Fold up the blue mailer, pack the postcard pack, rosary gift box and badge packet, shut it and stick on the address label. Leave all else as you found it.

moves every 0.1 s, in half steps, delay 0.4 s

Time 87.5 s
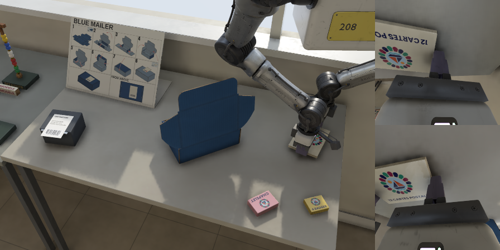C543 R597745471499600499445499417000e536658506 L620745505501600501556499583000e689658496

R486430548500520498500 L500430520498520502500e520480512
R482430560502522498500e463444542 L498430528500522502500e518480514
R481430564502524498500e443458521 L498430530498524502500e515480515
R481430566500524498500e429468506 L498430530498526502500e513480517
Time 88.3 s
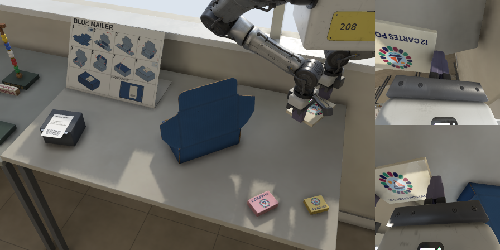C543 R590716487499600499424499435000e522641520 L621716514501600500576499565000e699649501

Re488496498 L495484503
hold
R505498503
hold
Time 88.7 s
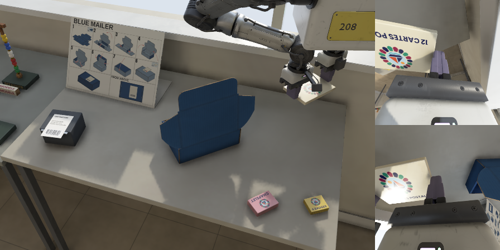C543 R586704499499600499415499447000e511637518 L621704520501600501585499552000e701646504

hold
hold
B500499500
B498494501
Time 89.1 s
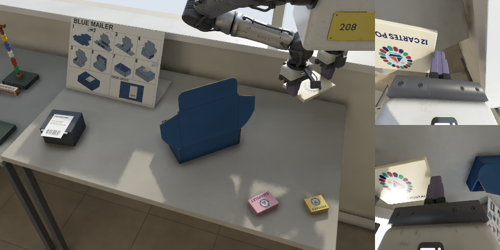C543 R587704499499600499415499448000e510637518 L621704520501600501585499552000e701646504

L495500497 B495485502
B493474503
B489464504
B486456505
B484449506
